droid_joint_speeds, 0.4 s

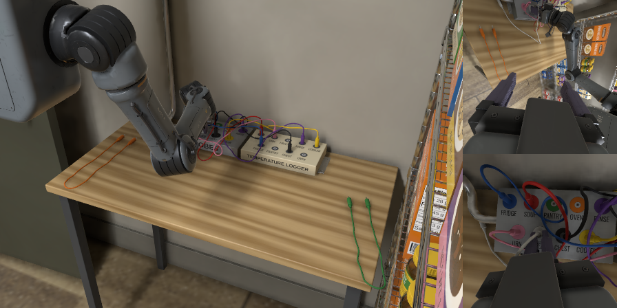R joints 13 14 -15 87 -33 -62 38, 578 -179 62, 48 11 -87, 23 -97 0, 12. L joints 37 63 -23 136 -74 18 138, 350 144 372, 3 -73 -68, -32 -65 69, 94. Torso joints 568. Base. Camera -646 -811 844, 77 33 -54, 39 -92 0

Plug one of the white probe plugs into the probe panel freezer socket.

[0.00, 0.01, -0.02, 0.00, 0.03, 0.02, 0.00, 0.73, 0.00, 0.00, 0.00, 0.00, 0.00, 0.00, 0.00, 0.00, 0.000, 0.000, 0.000, 0.000]
